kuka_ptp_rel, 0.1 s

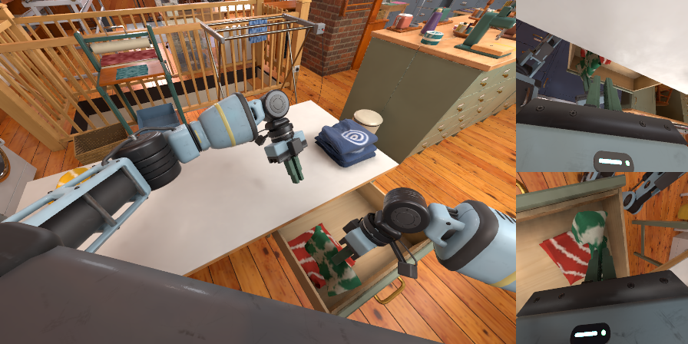R joints 85 52 -80 118 90 -76 22, 356 -164 809, -27 32 -91, -57 71 42, 4. L joints 98 10 -71 62 105 -89 -77, 523 -28 907, -40 -47 -78, 79 -61 -4, 9. Torso joints 415. Base. Head 12 50. Camera 185 16 1317, 63 13 -77, 21 -98 0

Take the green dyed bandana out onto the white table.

R: PTP_REL {A1 -0.64, A2 0.03, A3 -0.30, A4 -1.80, A5 0.09, A6 0.61, A7 -2.12}
R: GRIP(0.0)
L: GRIP(9.3)
